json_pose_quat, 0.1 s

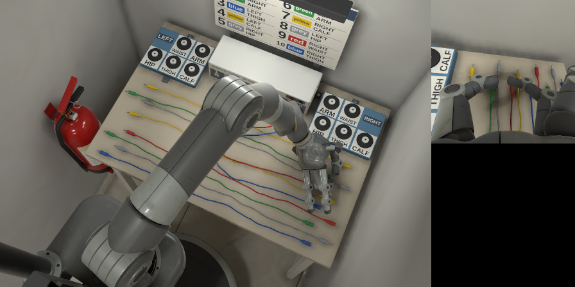R 596 -325 61, -4 -72 -70, -98 -9 15, 15, tips 0 -20 157, 30 125 156, 0 18 160, -30 125 157. Base. Camera 61 -271 1470, 29 21 -93, 52 -85 -3
{"arm": {"position": [0.596, -0.325, 0.061], "rotation": [0.312, 0.699, -0.599, 0.235], "gripper": 0.015, "thumb": [0.000, -0.020, 0.157], "index": [0.030, 0.125, 0.156], "middle": [0.000, 0.018, 0.160], "ring": [-0.030, 0.125, 0.157]}, "base": [0.000, 0.000, 0.000]}

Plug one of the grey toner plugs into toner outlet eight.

{"arm": {"position": [0.596, -0.328, 0.059], "rotation": [0.312, 0.700, -0.598, 0.235], "index": [0.030, 0.126, 0.157], "middle": [0.000, 0.018, 0.159]}}
